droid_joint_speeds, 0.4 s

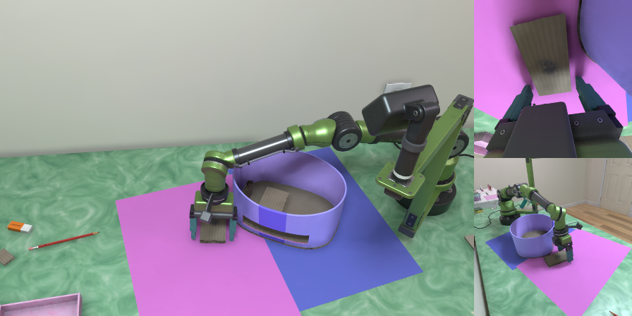R joints -52 72 -2 33 -15 85 77, 370 504 20, -6 13 -99, -80 -60 -4, 88. Camera -122 1076 971, 44 -60 -67, -79 -61 2

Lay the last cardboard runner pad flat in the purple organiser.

[0.00, 0.01, 0.00, -0.01, 0.00, 0.00, 0.00, 0.33]
